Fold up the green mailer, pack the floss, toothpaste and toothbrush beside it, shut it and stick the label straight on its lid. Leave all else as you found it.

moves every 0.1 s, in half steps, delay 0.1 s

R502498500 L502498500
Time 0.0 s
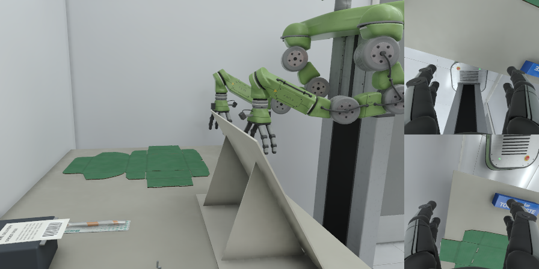C511 R526567615500600500542500409126t518426647i518574647m482574647r482426647e596532600 L555567526500600500458500591126t518574647i518426647m482426647r482574647e627529513

hold
hold
L502500498
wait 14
R498498496 L502500498500496500500t500499500i500501500m500501500r500499500
R482498482t500506500i500494500m500494500r500506500 L495500489498478498500t500494500i500506500m500506500r500494500
R463500466t500512500i500489500m500489500r500511500 L488500479496456496500t500488500i500512500m500512500r500488500
R456500461t500511500i500489500m500489500r500511500 L483500472494444495500t500489500i500512500m500512500r500488500
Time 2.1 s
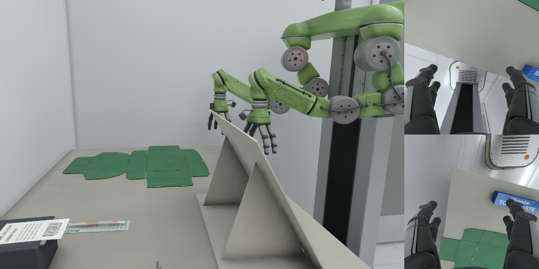C511 R523567613500600500542500409124t518430647i518570647m482570647r482430647e594532600 L555567525501600499449501586124t518570647i518430647m482430647r482570647e626529513

R458500461t500509499i500490499m500490499r500511499 L483500470494444495500t500491500i500511500m500511500r500489500
R466500460t500506500i500489500m500489500r500511500 L485500470494444495500t500494500i500511500m500511500r500489500
R475498457t500505500i500489500m500489500r500511500 L485500472494442495500t500495500i500511500m500511500r500489500
R481498450t500505500i500488500m500488500r500512500 L485500472494442495500t500495500i500511500m500511500r500489500
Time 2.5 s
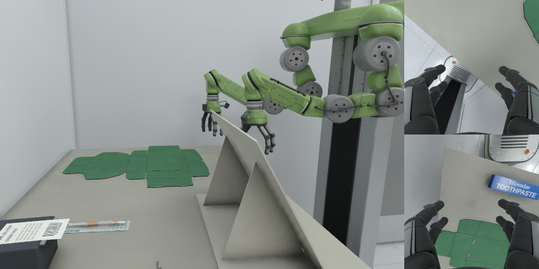C511 R514568604501600500542500409095t518443647i518554647m482554647r482446647e585532599 L550568518507600497416507554094t518557647i518447647m482447647r482553647e620528512

R482500444t500507500i500489498m500489498r500511498e481498486 L485500470495444493500t500493500i500511497m500511497r500489497
R484500440t500508500i500489493m500489493r500511493 L485500470495444493500t500492500i500511493m500511493r500489493
R487500438t500508500i500488487m500488487r500512487 L485500472494444495500t500491500i500512487m500512487r500488487
R493502435t500509498i500488486m500488486r500512486 L485500470494444495500t500491497i500512487m500512487r500488487
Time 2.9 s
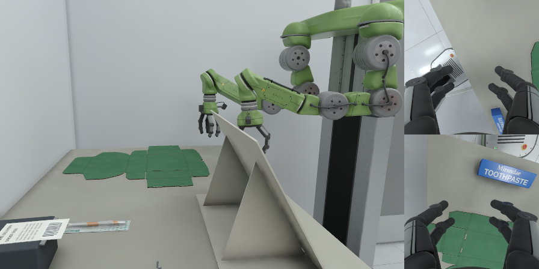C511 R510568593501600500542500409074t518450647i518541643m482541643r482460643e583532597 L547568513512599497403513521073t518549647i518460642m482460642r482540642e615525511

R499500434t500509494i500489491m500489491r500510491 L487500470494444495500t500491493i500504493m500504493r500496493
R503500432t500509491i500496496m500496496r500504496 L489500471494444495500t500492490i500504496m500504496r500496496
R503500434t500510488i500497499m500497499r500503499 L489500471496444496500t500490487i500502498m500502498r500498498
R503500434t500511489 L491500471496442496500t500490495
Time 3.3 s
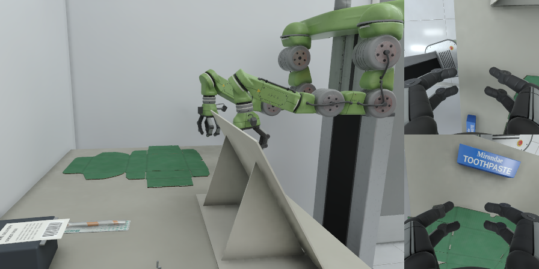C511 R510569579501600500542500409051t518462639i518529631m482529631r482470631e580533593 L544568507517599499403517480053t518537639i518469632m482469632r482532632e610522509

R503502434t500507497i500495498m500495498r500505498 L493500471496442496500t500492501i500511495m500511495r500489495
R503502434t500504503i500488495m500488495r500512495 L495502473498444498500t500503502i500501500m500501500r500499500
R505500434t500495503i500501500m500501500r500499500 L497500472498444498500t500501496
R505500432t500500496i500504501m500504501r500496501 L501500472500442498500t500500495i500497501m500497501r500503501
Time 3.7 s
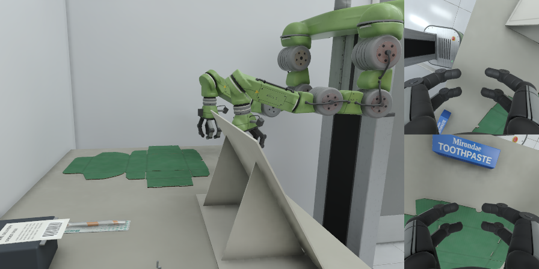C511 R510569564501600500542500409036t518470636i518522628m482522628r482478628e578534588 L542569501519598506423519439043t518532635i518473630m482473630r482527630e606521504

R505500432t500501495 L503500472500442498500t500498496i500497501m500497501r500503501
R505502434t500503496 L507502475500444500500
R503502434 L509500475502444500500
R503502434t500501500 L515500475504442502500
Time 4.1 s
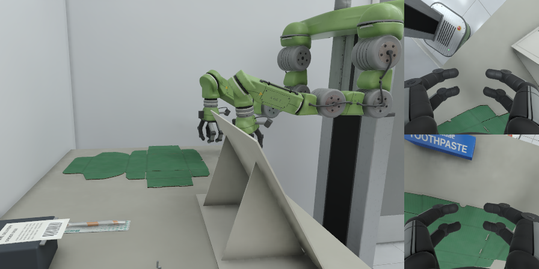C511 R510570550501600500542500409040t518471630i518528630m482528630r482472630e575535582 L543569496516598514454520414044t518530631i518470631m482470631r482530631e608523501

R503500434500498502500 L519502474504442502500
R505500434 L523502474504444502500e533520490
R505500436 L525502477506444503500e537518492
R505502436e488502481 L526502479506444505500e543520495
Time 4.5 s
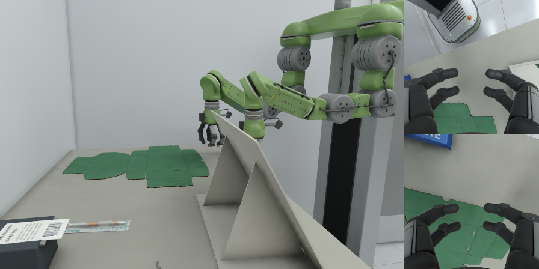C511 R511570538500600501543501410040t518472631i518528630m482528630r482472630e572535577 L546569491508598521487522403044t518530631i518470631m482470631r482530631e613526499

R503500436 L528502479506442505500
R503498434e488492479 L528500479505442507500e546526501
R503500436 L526502479506446505500
R503502452 L520500484504458504500
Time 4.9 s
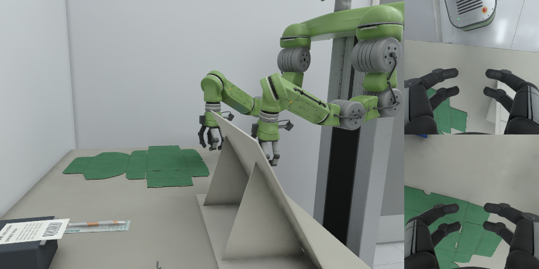C511 R511571525500600501543501410040t518472631i518528630m482528630r482472630e569534569 L551570487494597525525526407044t518530631i518470631m482470631r482530631e622531498

R501500470 L513502491502472502500
R501500488 L506502497
R502498498
L502498502
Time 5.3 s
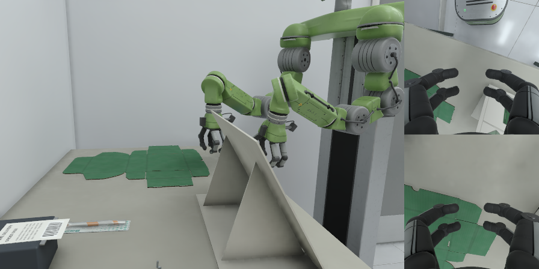C511 R511571519500600501543501410040t518472631i518528630m482528630r482472630e568533565 L553570485488596525540528413044t518530631i518470631m482470631r482530631e627535499

L502498502500500500500
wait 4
L502498502
R502498504 L504498502
hold
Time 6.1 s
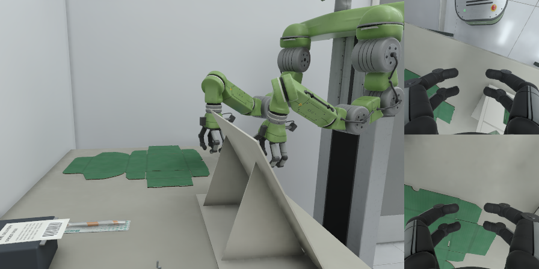C511 R511571519500600500543501410040t518472631i518528630m482528630r482472630e568533565 L553570485488596525541528413044t518530631i518470631m482470631r482530631e627535499

L502498502
hold
hold
B503498497
B511494489
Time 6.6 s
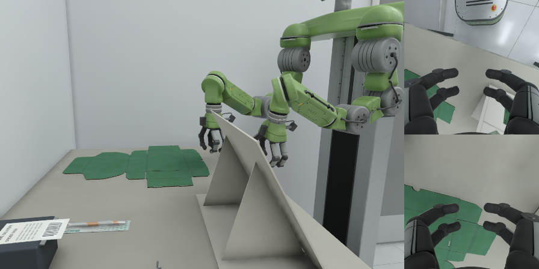C511 R511571519500600500543501410040t518472631i518528630m482528630r482472630e568533565 L553570485488596525541528413044t518530631i518470631m482470631r482530631e627535499

B523486477
B535479465
B544473456
B549469450
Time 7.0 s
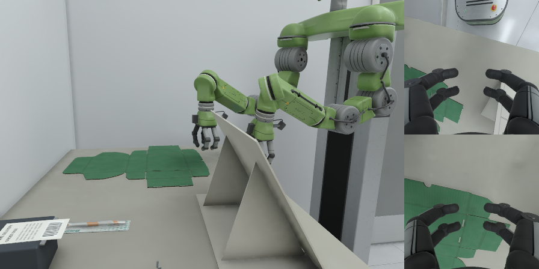C511 R497571530499600501536501407040t518472631i518528630m482528630r482472630e553533574 L537570493489596526534528410044t518530631i518470631m482470631r482530631e607535503

B550468448
B548469450
B543473455
B535478463
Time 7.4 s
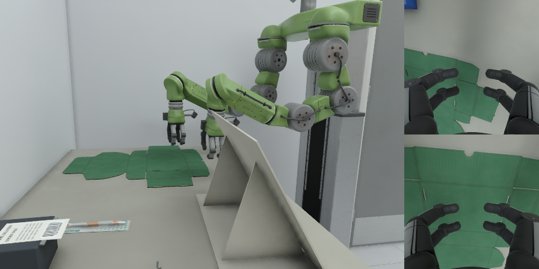C511 R472572553500600500524500403040t518472631i518528630m482528630r482472630e537533587 L506570511494596527522528406044t518530631i518470631m482470631r482530631e582535510

R508496499 B525485474
B513492487
hold
hold
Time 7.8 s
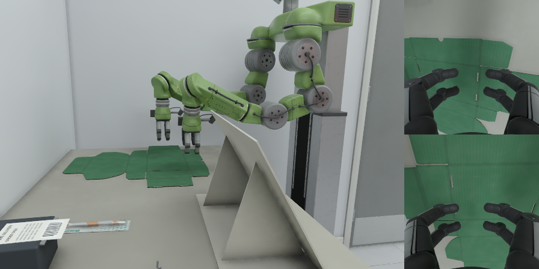C511 R458572570500600500516500401040t518472631i518528630m482528630r482472630e527533598 L489570525496596527515527405044t518530631i518470631m482470631r482530631e566535517

hold
hold
hold
hold
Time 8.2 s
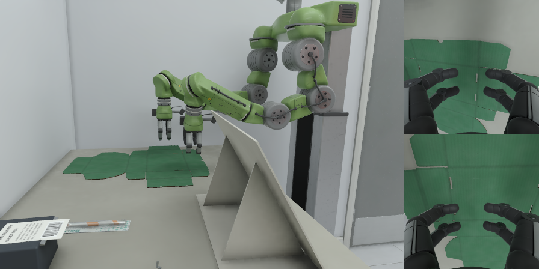C511 R460571568500600501516501401040t518472631i518528630m482528630r482472630e527533597 L491570524495596527515528405044t518530631i518470631m482470631r482530631e566535517

hold
hold
hold
hold
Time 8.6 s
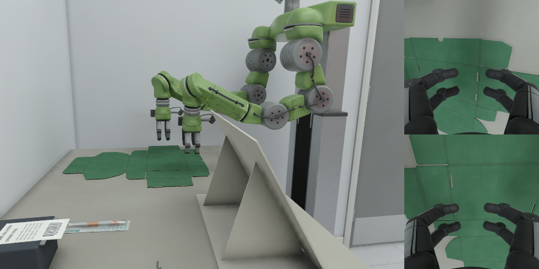C511 R459571569500600500516500401040t518472631i518528630m482528630r482472630e527533597 L490570524495596527515528405044t518530631i518470631m482470631r482530631e566535517

E504500
E523500
E549500
E570500
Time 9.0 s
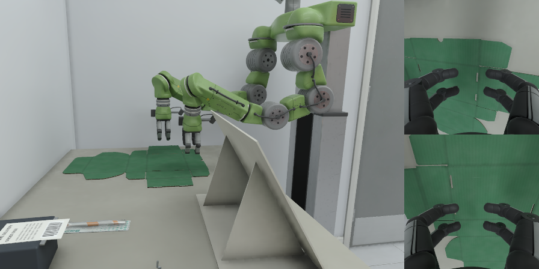C511 R459571569500600501516501401040t518472631i518528630m482528630r482472630e527533597 L490570524495596527515528405044t518530631i518470631m482470631r482530631e565535517

E571500
E551500
hold
hold
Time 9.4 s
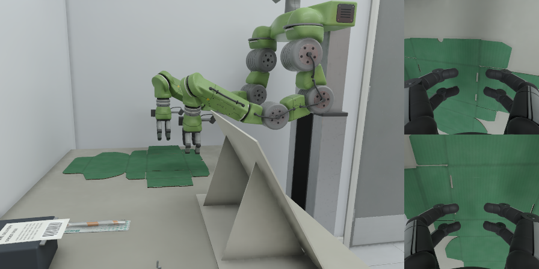C511 R459571569500600501516501401040t518472631i518528630m482528630r482472630e527533597 L490570524495596527515528405044t518530631i518470631m482470631r482530631e566535517

hold
hold
hold
hold
R502508500 L459508479
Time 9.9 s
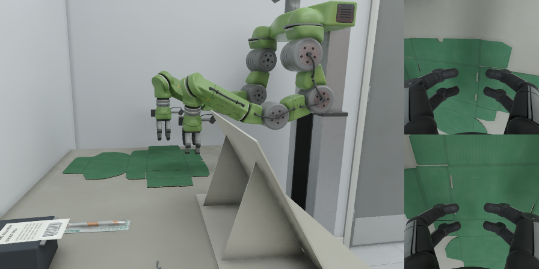C511 R459571569500600501516501401040t518472631i518528630m482528630r482472630e527533597 L490570524495596527515528405044t518530631i518470631m482470631r482530631e566535517

R500516498 L415516459
R496522497 L391520447
R497522495e500504500 L391522447
R500522498e502504500 L393520445e442490481
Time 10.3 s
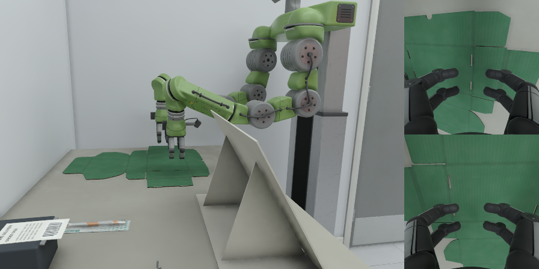C511 R459575568500600501516501401040t518472631i518528630m482528630r482472630e527535597 L474574516497596528515528405044t518530631i518470631m482470631r482530631e552534514

R502520498 L397518446
R502518498498502500500 L395518445
R500518498 L396516450
R500516500 L421514461
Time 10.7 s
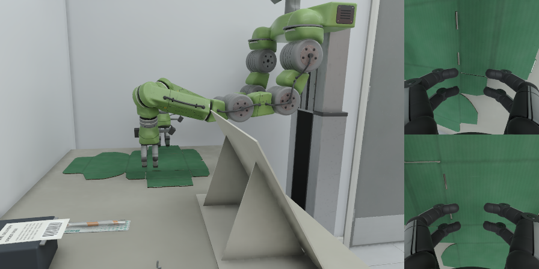C511 R459580567500600500515500401040t518472631i518528630m482528630r482472630e527537597 L449579504497596528515528405044t518530631i518470631m482470631r482530631e526524505

R500510500 L449506474
L478502486
hold
hold
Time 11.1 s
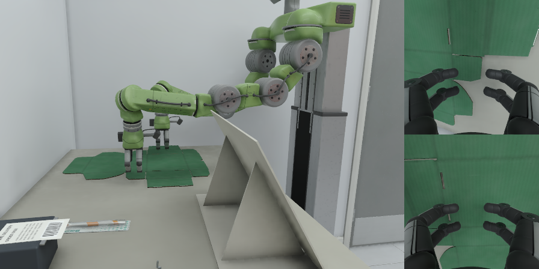C511 R458581567500600500515500401040t518472631i518528630m482528630r482472630e527538597 L442580500496596528515528405044t518530631i518470631m482470631r482530631e520519502

hold
L502498502
hold
R502502502 Le496484499
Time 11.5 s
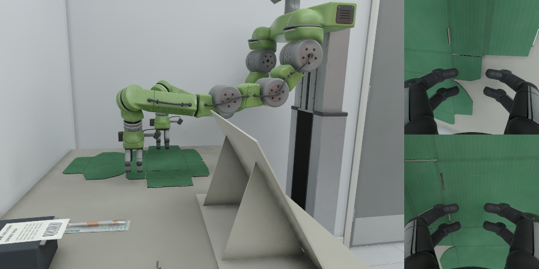C511 R458581567500600500515500401040t518472631i518528630m482528630r482472630e527538597 L442580500495596527515528405044t518530631i518470631m482470631r482530631e520520503

R504520501
R502540500500500502500
R504548503
R502538502
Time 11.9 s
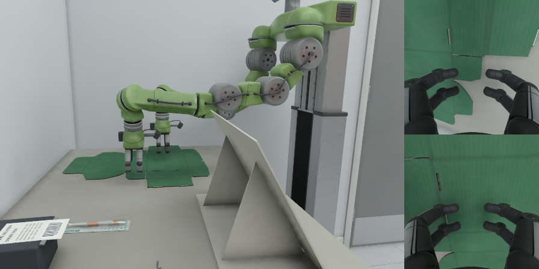C511 R459588567500600500515500401040t518472631i518528630m482528630r482472630e528540598 L442580500495596527515528405044t518530631i518470631m482470631r482530631e520518503

R504528503
R506522501
R506518501
R508520501i500500501m500500501r500500501
